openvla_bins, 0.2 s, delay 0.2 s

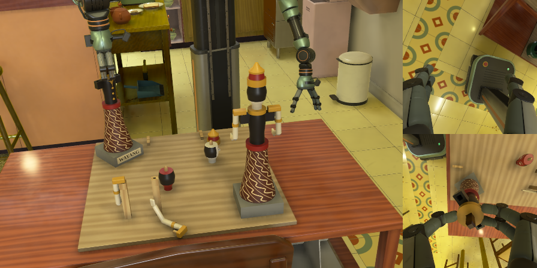R -279 -168 1377, 6 89 45, 27 42 -87, 37, tips 0 -28 129, 12 25 130, -12 26 130. L 469 -116 2086, 3 99 16, -87 11 -49, 126, tips 0 75 145, 12 -74 147, -12 -74 147. Base. Camera 1571, -6 -88 -46

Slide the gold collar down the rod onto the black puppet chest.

128 128 128 128 128 128 91 128 127 128 128 129 128 128 129 128 128 128 128 128 128 128 255 128 128 128 128 128 128 128 128 128 128 128 128
